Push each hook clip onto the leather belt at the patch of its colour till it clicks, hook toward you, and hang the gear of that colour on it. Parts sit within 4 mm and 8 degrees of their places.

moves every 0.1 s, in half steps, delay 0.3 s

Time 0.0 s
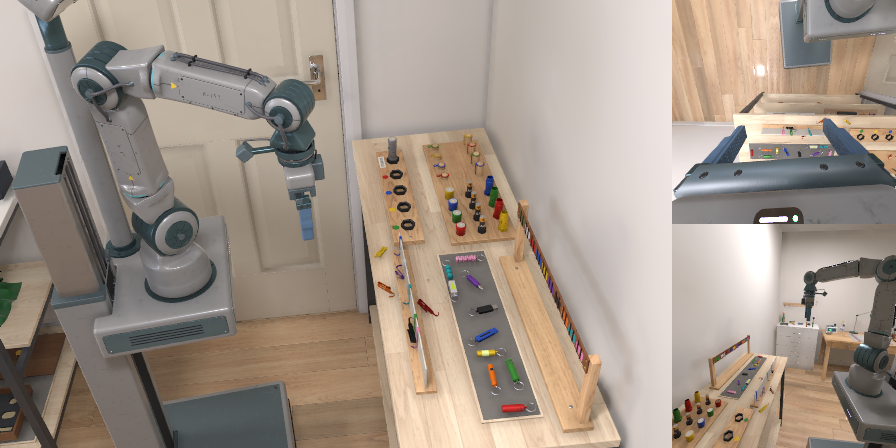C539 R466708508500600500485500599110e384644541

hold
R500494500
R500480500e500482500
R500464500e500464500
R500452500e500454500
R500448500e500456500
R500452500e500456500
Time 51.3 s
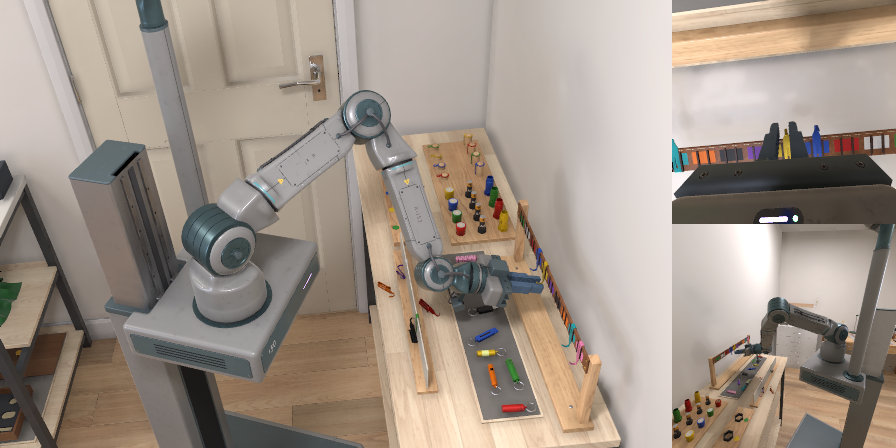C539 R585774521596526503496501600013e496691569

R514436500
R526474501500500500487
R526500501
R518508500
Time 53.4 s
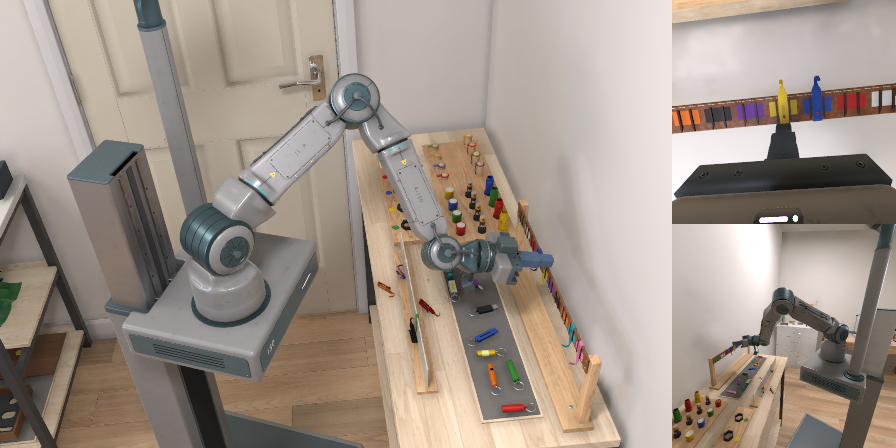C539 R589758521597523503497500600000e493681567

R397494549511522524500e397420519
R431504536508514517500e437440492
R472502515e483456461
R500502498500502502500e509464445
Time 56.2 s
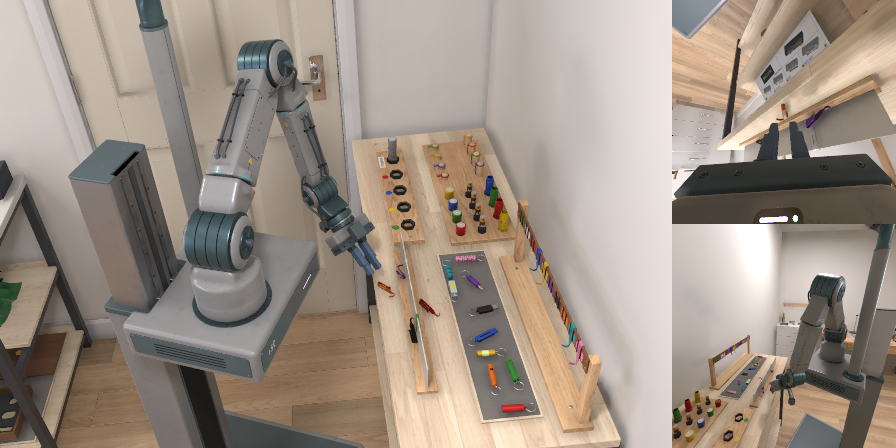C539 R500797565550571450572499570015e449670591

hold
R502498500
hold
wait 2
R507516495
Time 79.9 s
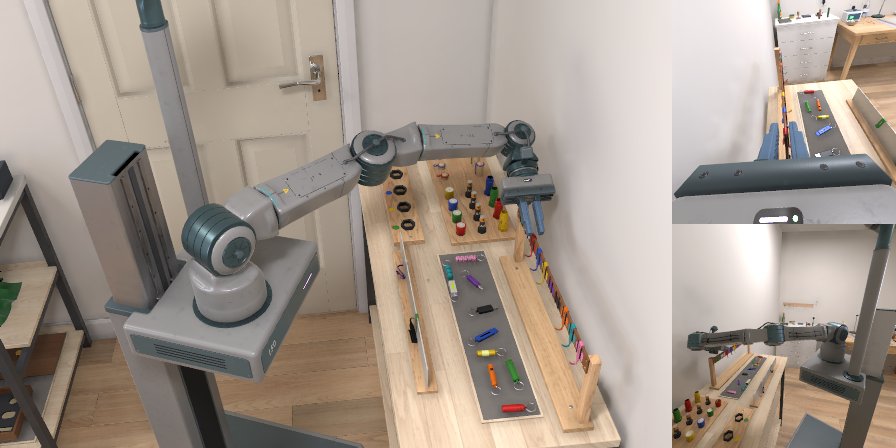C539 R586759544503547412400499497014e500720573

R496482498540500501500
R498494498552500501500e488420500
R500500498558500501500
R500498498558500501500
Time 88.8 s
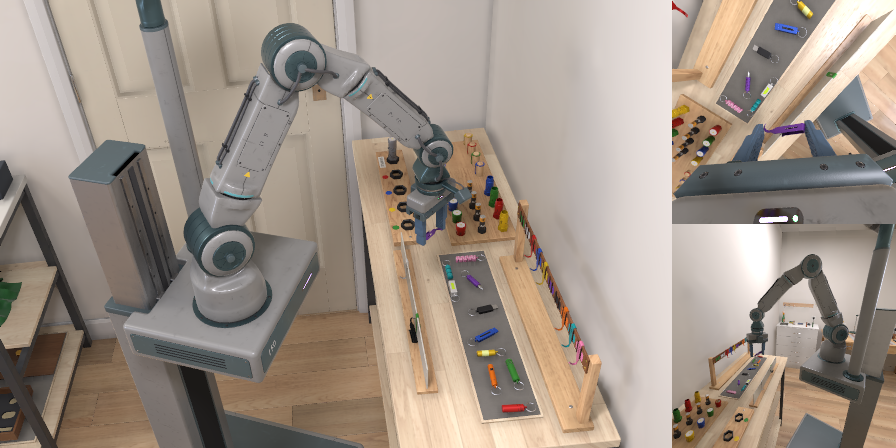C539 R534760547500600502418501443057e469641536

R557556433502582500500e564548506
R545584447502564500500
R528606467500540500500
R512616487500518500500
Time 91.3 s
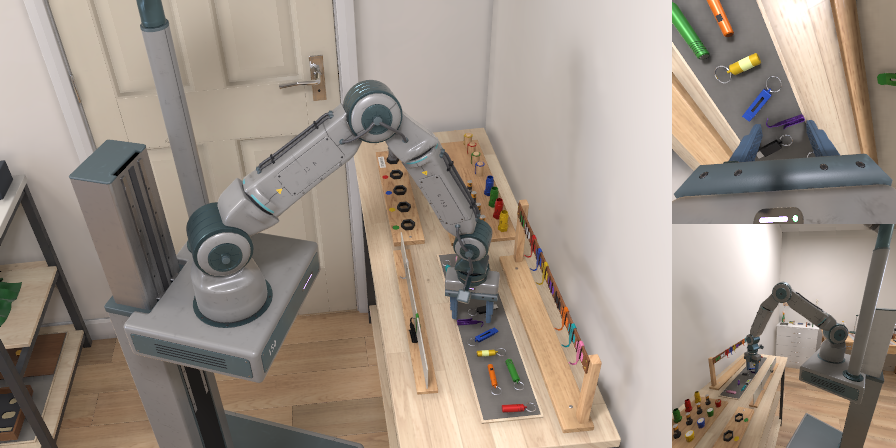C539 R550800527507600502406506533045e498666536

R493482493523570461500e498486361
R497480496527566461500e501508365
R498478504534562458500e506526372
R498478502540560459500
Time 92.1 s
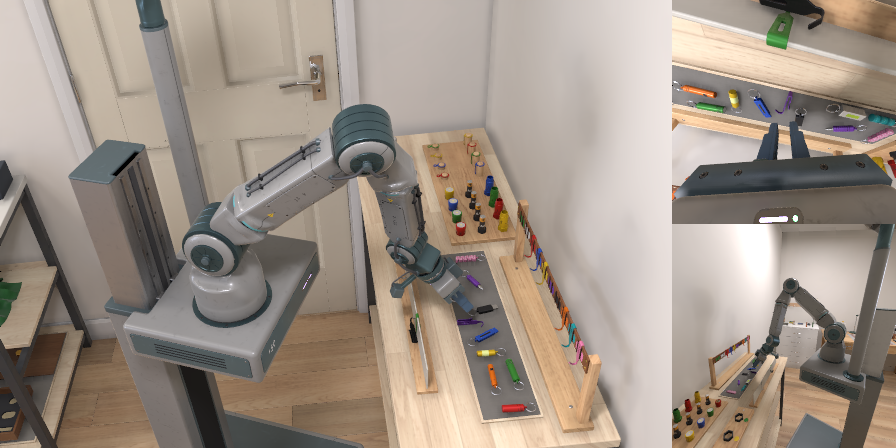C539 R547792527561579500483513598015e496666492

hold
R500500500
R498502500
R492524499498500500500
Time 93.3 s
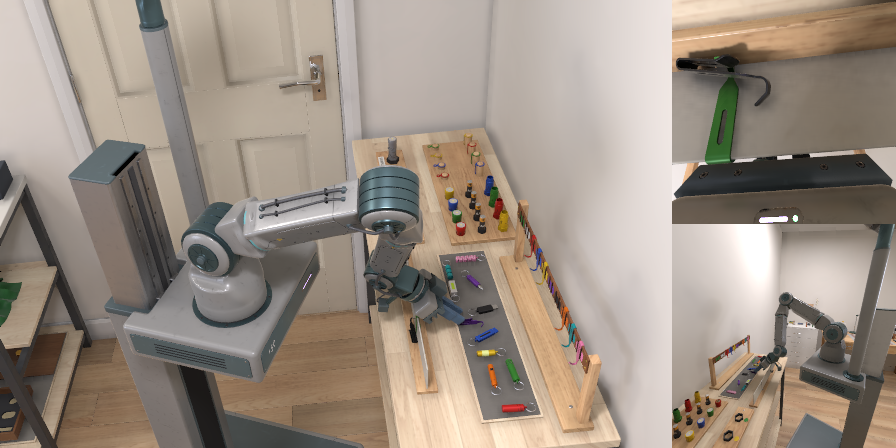C539 R544804527571571500499501600015e505685485

R500498500500500500491
hold
hold
hold
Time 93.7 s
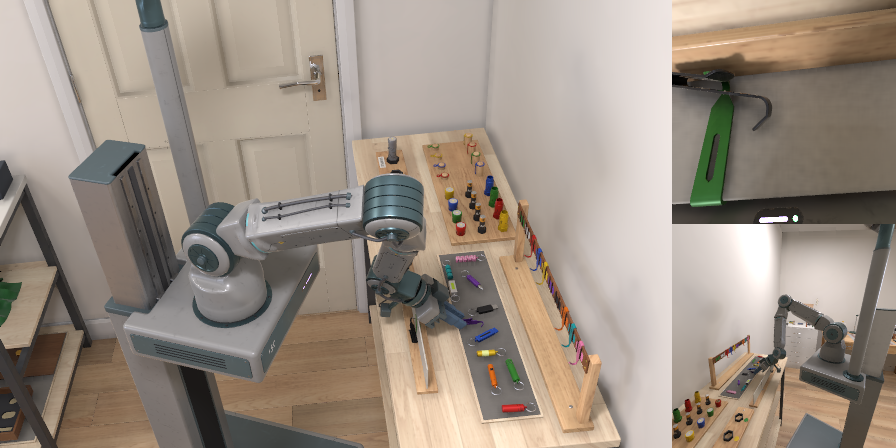C539 R545805527571571500499501600014e506686485

R500500500500500500497
hold
hold
R494472499502502502507
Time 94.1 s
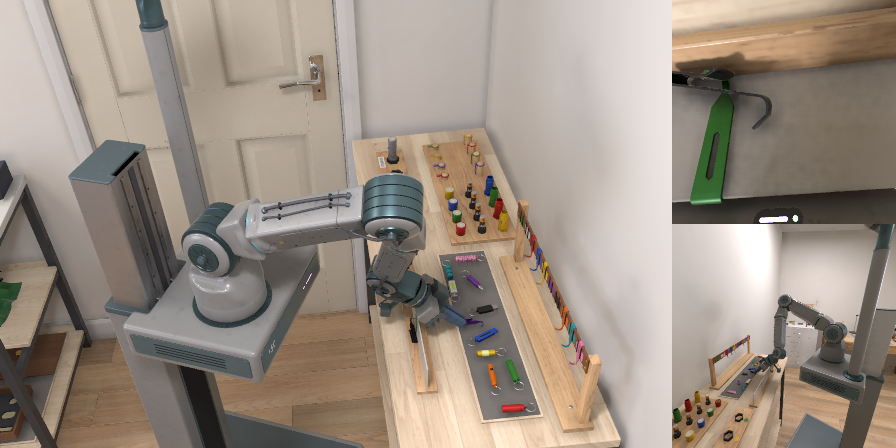C539 R545805527571571500499501600006e506686485

R492446497509506505500
R505430489530516516500
R527432479553526529500
R540434473564534538500
R542434473565536543500
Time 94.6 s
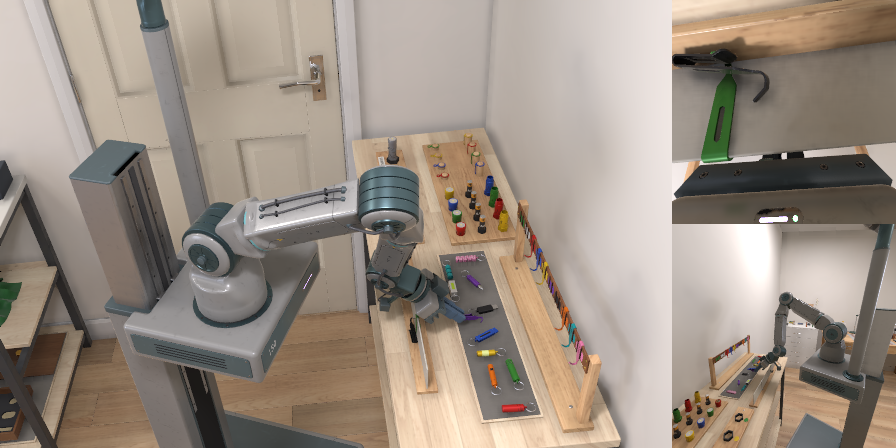C539 R544798527569573501502496600006e499676482

R541434477563538546500
R543434479560540550500
R545430482558542552500e500444609
R545424482556542554500e513474588
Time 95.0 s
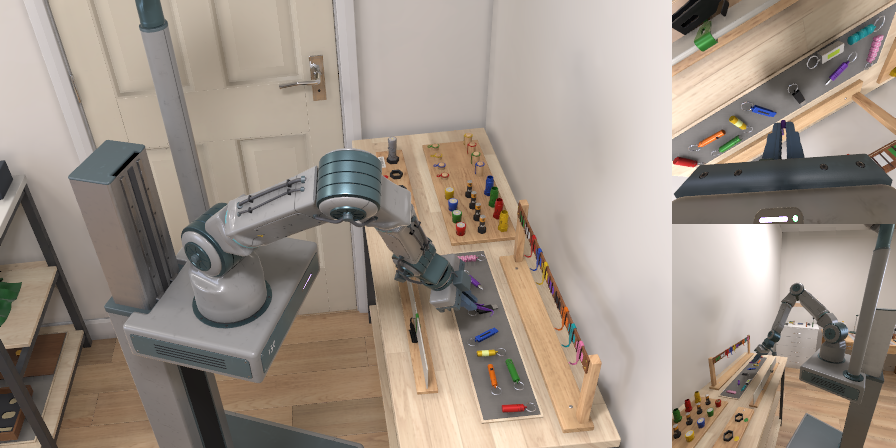C539 R551786522553583518528462588006e487665475

R539426477551540559500e524504549
R540428475546540562500
R540432475542538568500
R537432477540536568500
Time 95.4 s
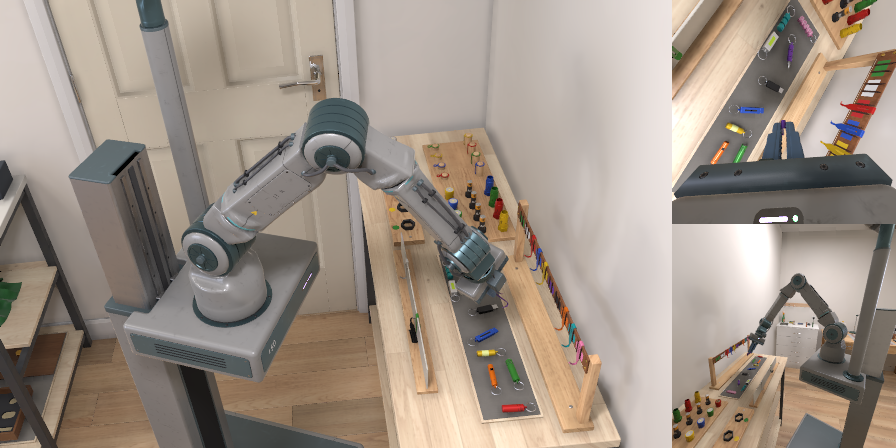C539 R561770517529585544571450549006e486654494

R535438476534534565500
R529448479527528556500
R516470488516516534500
R504490497
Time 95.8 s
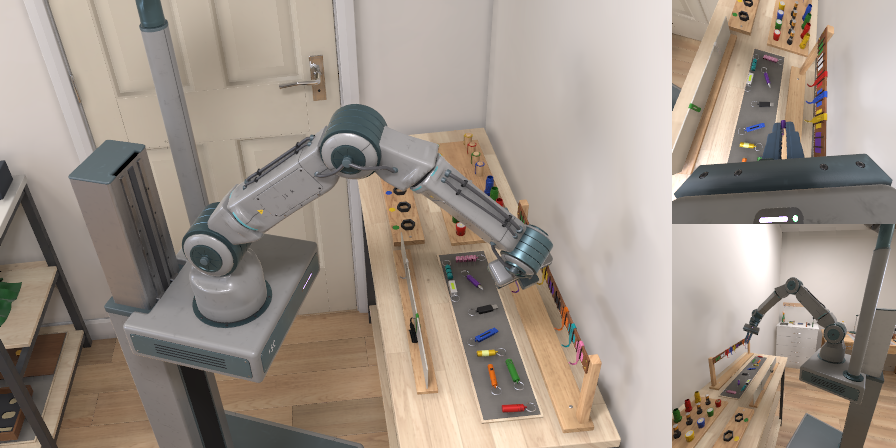C539 R570755511506577564597480515006e495664493

hold
hold
hold
hold
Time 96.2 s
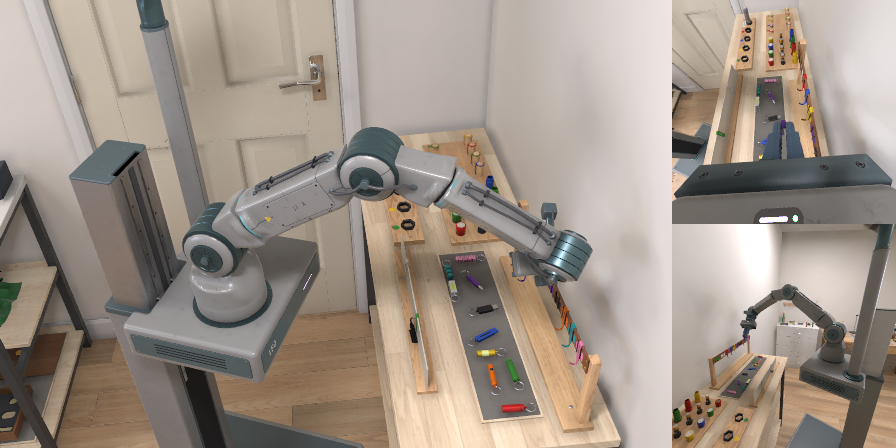C539 R573749509497571571600500504006e498669492

R520504501500500502500
R540508501499500504500
R554512503499500504500
R556510503499500504500
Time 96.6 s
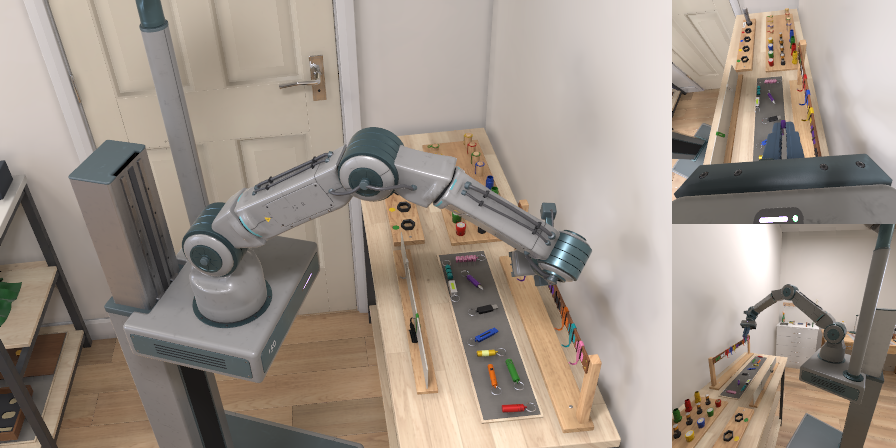C539 R573749509498571571600500504006e499670491

R546510502
R534514500502502502500
R520518501
R508522501
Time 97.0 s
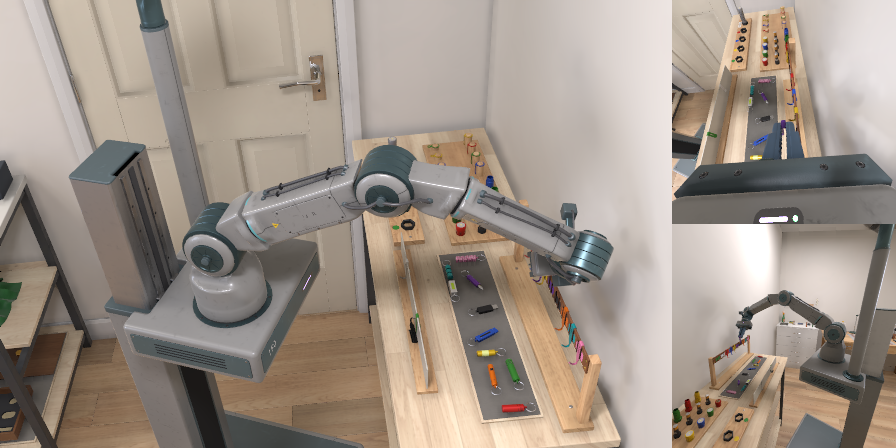C539 R584751510495571570600503504006e507683492

R502522502
R502520500498500498500
R500520500499500496500
R500520500
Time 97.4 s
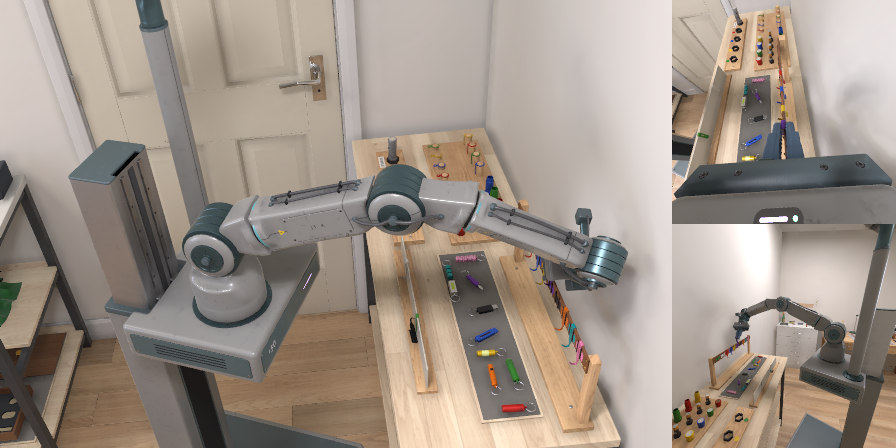C539 R587755510495570571600504503006e509689492

R500512500501500496500
hold
hold
hold
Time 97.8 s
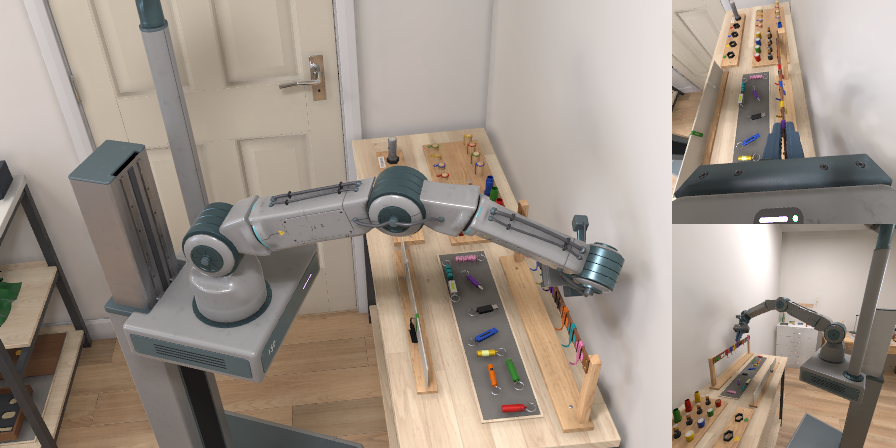C539 R587759510496571571600502504006e509689491

R500500500500500500510
R500500500500500500508
hold
hold
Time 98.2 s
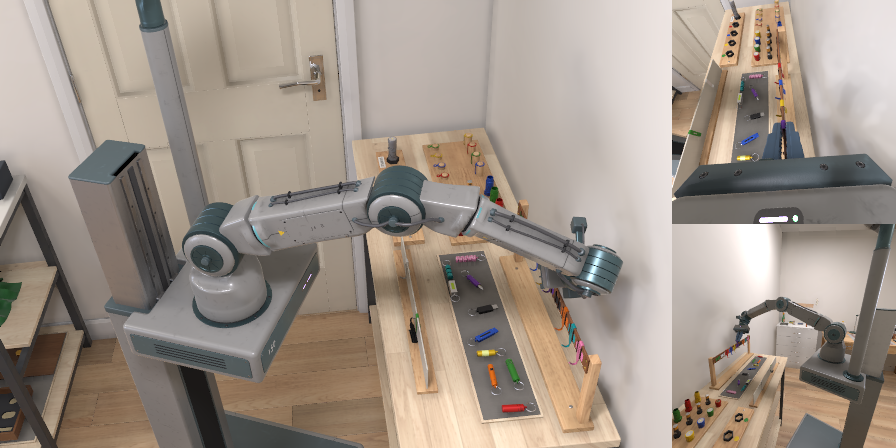C539 R587759510497571571600501504007e509688491

R500494500494500499500
R498482500486500498500
R498478502472500496500
R498486502458500497500
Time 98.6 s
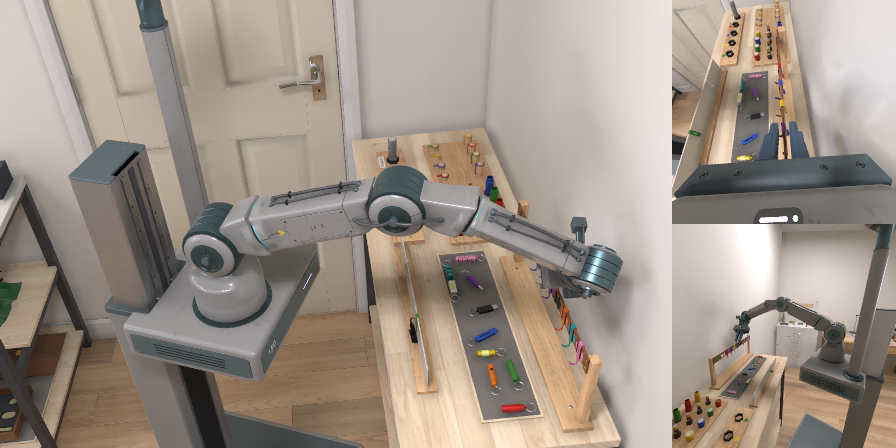C539 R587759510497571570600501504014e509688492

R499494504450500498500
R499496504446500497500
R500494500446500497500
R500492500446500497500
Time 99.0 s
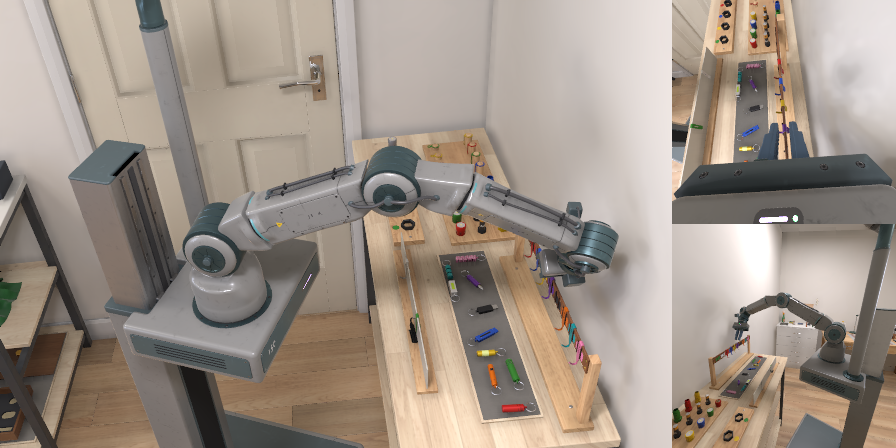C539 R587756510498582557600500504014e507680498

R500492500450500498500
R500492500458500499500
R500496500472502500500
R500504498486502500500
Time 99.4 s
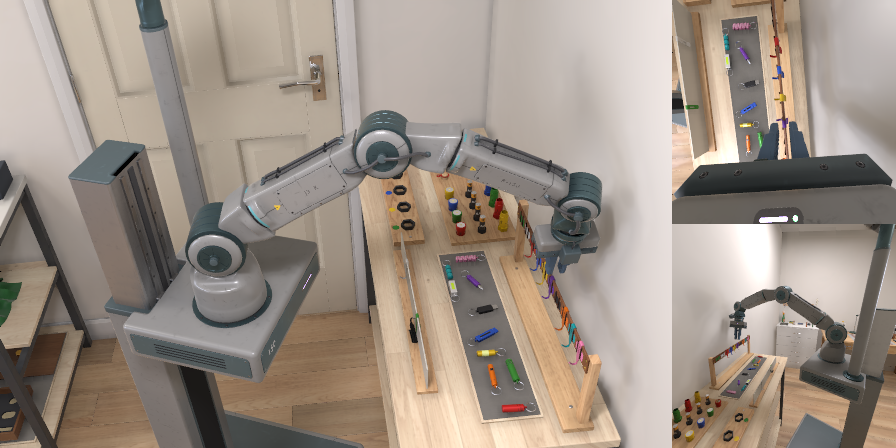C539 R587755510499598517600500504014e504671518

R500506498496500499486
R500504500
hold
R500502500
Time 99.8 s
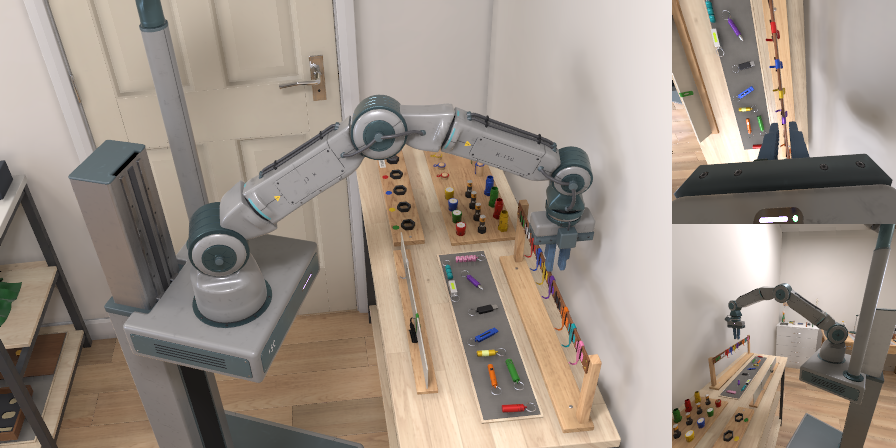C539 R587755510500600500600500503014e503671523

hold
hold
hold
hold
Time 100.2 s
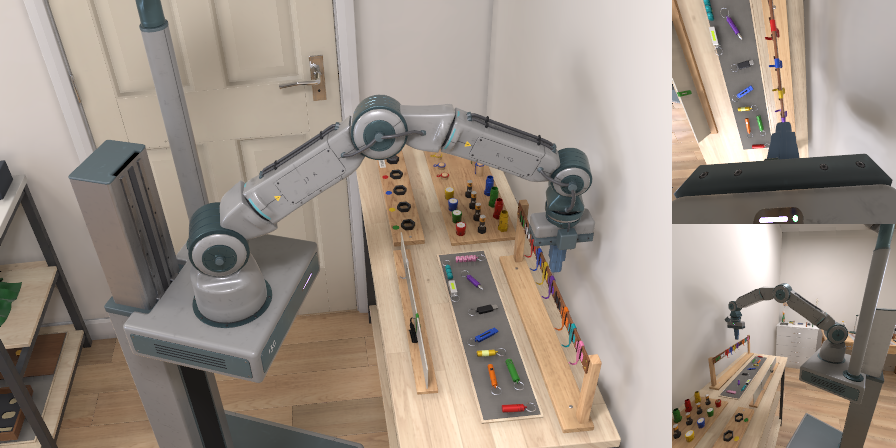C539 R587755511500600500600500503000e503671523

hold
R500518500
R500534500
R500536500
R500526500
R498520500
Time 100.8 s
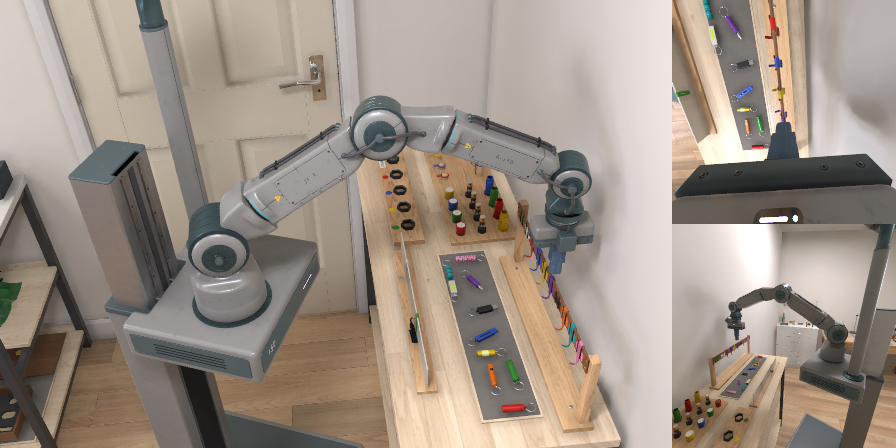C539 R587758510500600500600500503000e504672523

R498524500
R500532500
R498538500
hold
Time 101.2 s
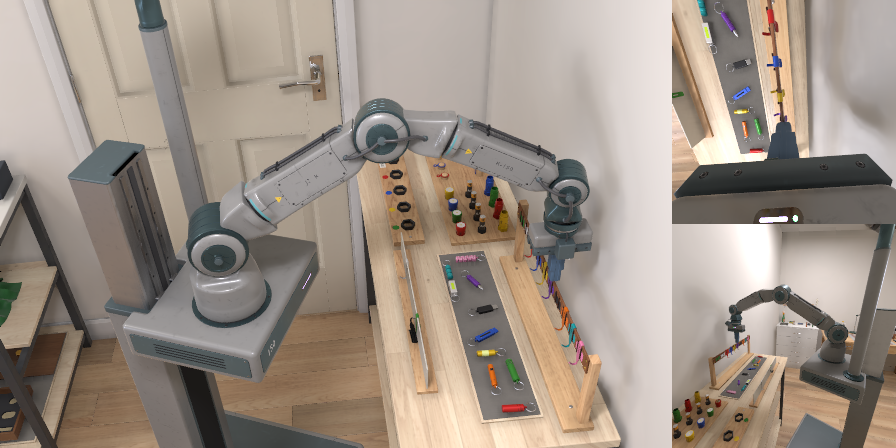C539 R587761510501600500600499503000e505673523

hold
R498510500
R494484503
R468464512
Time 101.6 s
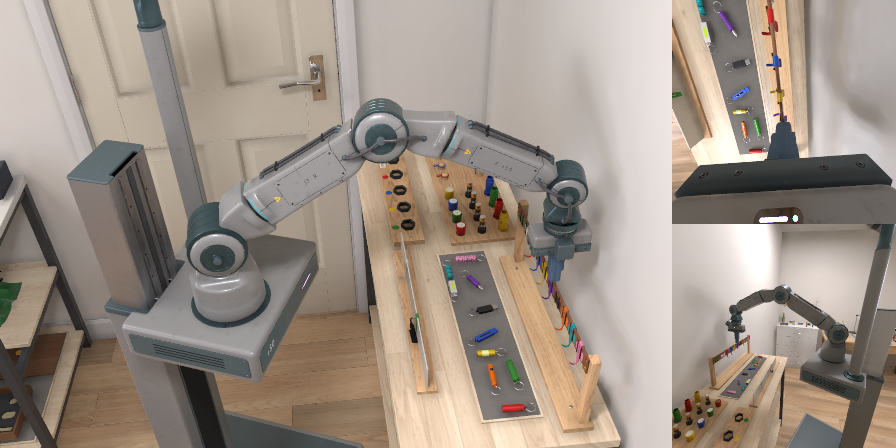C539 R587761510501600500600499503000e505673523

R438454526500500500510
R419484548500498500507
R415522566500498500509
R412542573
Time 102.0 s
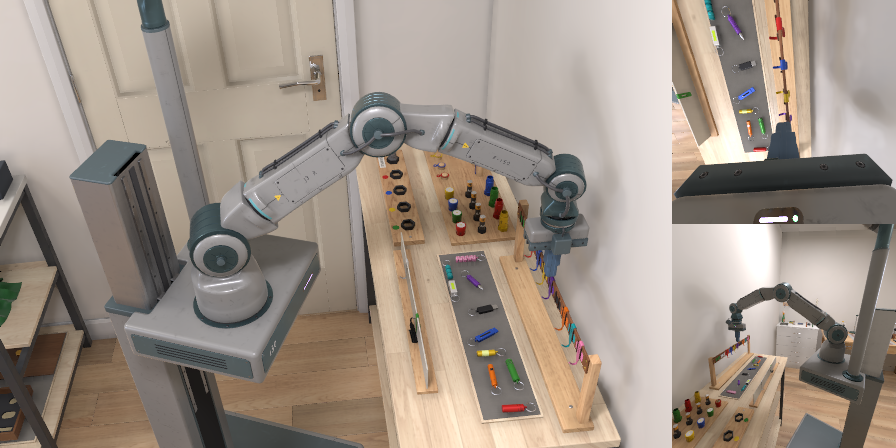C539 R581756513500600500600500503000e499665525

R410540573500498500503
R410540573
R412542573500498502503
R412542573
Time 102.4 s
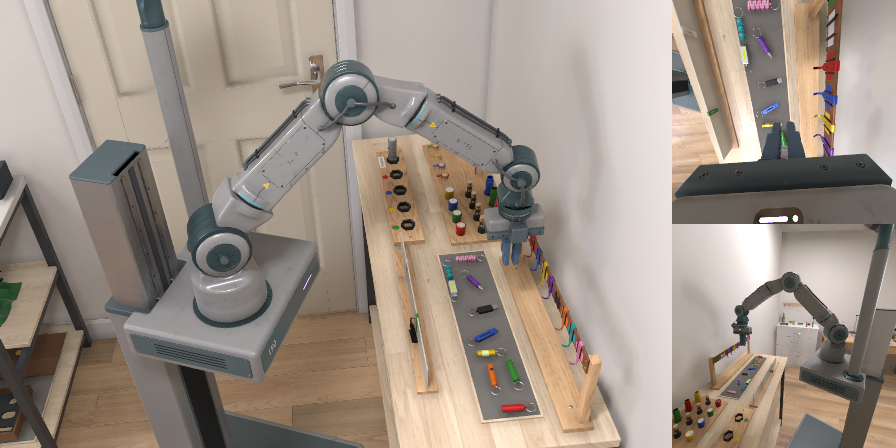C539 R563762527500600500600500505011e489655533

R410540573
R410540573
R410542573500498500500
R412542573
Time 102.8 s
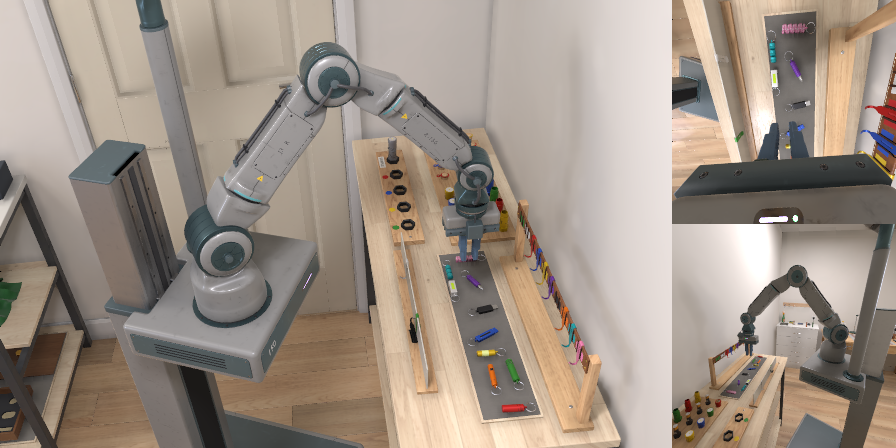C539 R545770543500600500600500505014e481650540

R414540572
R421536563
R435530552
R462518531
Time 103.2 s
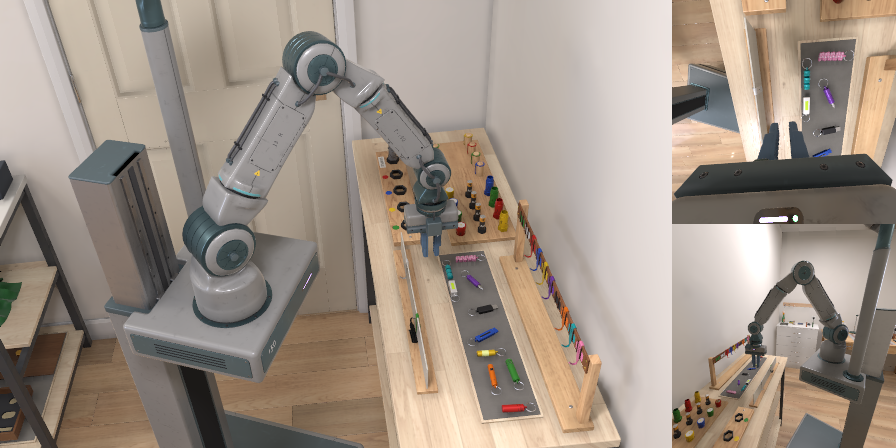C539 R527779558500600500600500506014e475649548

hold
hold
hold
R502516500500498500500
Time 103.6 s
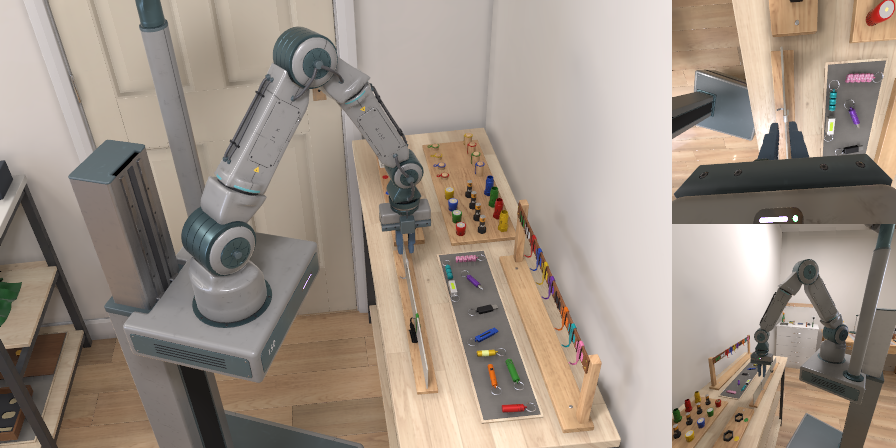C539 R518783565500600500600500506014e472649553

R506532503
R506538501
R504532501
R500526500
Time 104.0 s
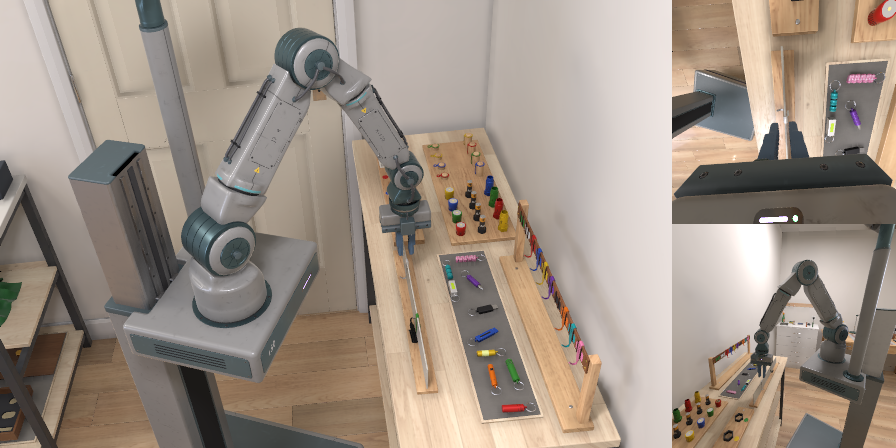C539 R518786565500600500600500507014e474651554

R500522500500500500500
R500514500
hold
hold
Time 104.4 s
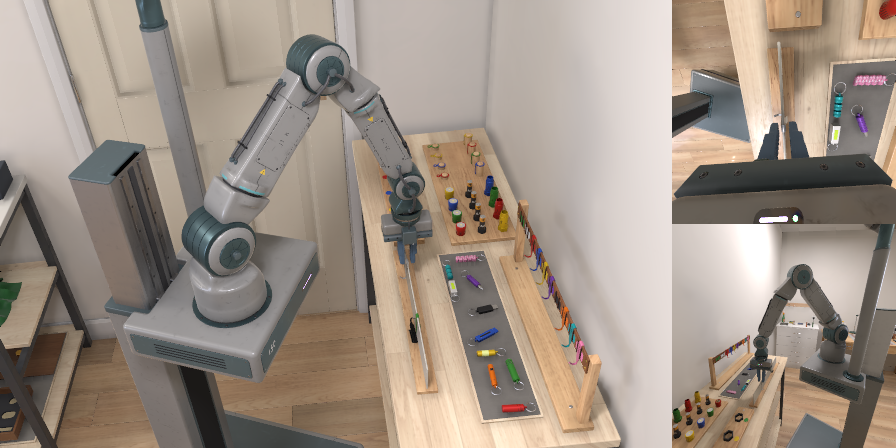C539 R519792565500600500600500507014e478655556

R500500500500500500493
hold
hold
hold
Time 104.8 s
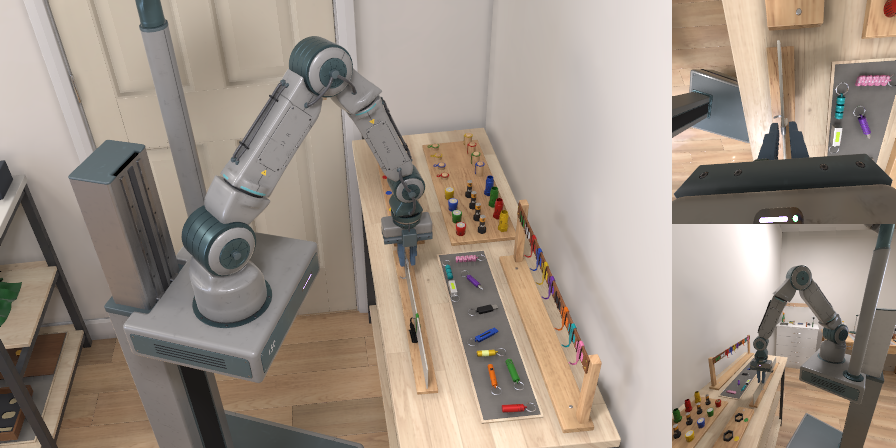C539 R519793565500600500600500507006e479655556

R500500500500500500497
hold
hold
R500470500500500500507
